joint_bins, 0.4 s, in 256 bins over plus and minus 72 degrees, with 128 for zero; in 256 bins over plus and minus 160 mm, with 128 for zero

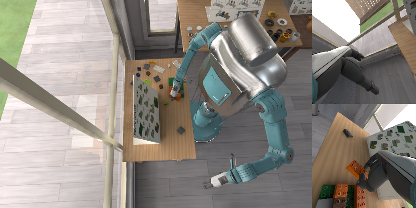R joints -16 35 -27 120 17 -48 5, 286 -171 69, 0 1 -100, 83 56 1, 7, tips 18 31 107, 18 62 108, 7 44 63. L joints -7 51 22 120 51 -78 10, 400 439 282, 0 0 -100, -100 0 0, 96, tips 15 12 123, 21 -106 124, 4 -106 125. Torso joints 402. Base. Camera 648 279 1332, -15 -34 -93, -89 45 -2

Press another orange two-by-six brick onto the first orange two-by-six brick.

108 103 150 133 95 122 157 0 128 128 128 128 128 128 128 128 128 128 128 128 128 128 128 128 255 128 128 128 128 128 128 128 128 128 128 128 128 128
